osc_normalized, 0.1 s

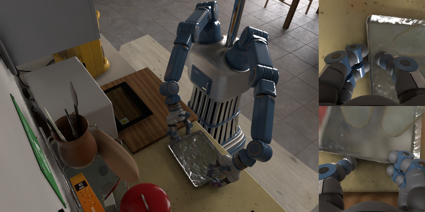R 562 309 13, 11 65 -75, 99 2 16, 49, tips 0 -36 115, 15 36 117, -13 37 118. L 590 558 20, 58 -30 -75, -13 -95 29, 7, tips 0 16 116, 15 -15 118, -16 -13 116. Camera 1062 863 988, -38 -57 -73, -83 56 0

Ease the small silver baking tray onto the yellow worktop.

[0.000, 0.000, 0.000, 0.000, 0.000, 0.000, 0.14, 0.000, 0.000, 0.000, 0.000, 0.000, 0.000, 0.000, 0.000, 0.000, 0.004, 0.003, 0.000, 0.000, 0.000, 0.000, 1.00, 0.000, 0.000, 0.000, 0.000, 0.000, 0.000, 0.000, 0.000, 0.000]
